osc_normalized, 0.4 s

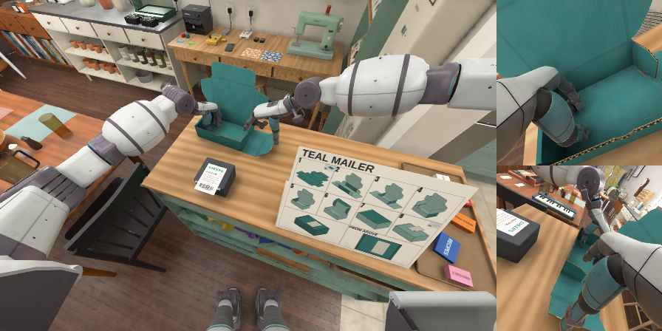R 626 -50 107, -4 14 -99, 42 90 11, 84, tips 21 -13 152, 21 129 153, 9 54 93. L 756 161 22, -5 -11 -99, -92 39 0, 32, tips 22 -31 153, 30 -81 154, 6 -85 152. Base. Head 0 56. Camera 106 -1 647, 56 0 -83, 0 -100 0

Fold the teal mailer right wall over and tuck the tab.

[-0.017, -0.341, -0.006, -0.102, -0.071, 0.023, -0.42, 0.000, 0.000, 0.000, 0.000, 0.000, 0.000, 0.000, 0.000, 0.000, 0.000, 0.000, 0.000, 0.000, 0.000, 0.000, 0.46, 0.000, 0.031, 0.001, 0.000, -0.019, 0.006, 0.001, -0.009, 0.001, 0.000, 0.000, 0.000, 0.000, 0.000]
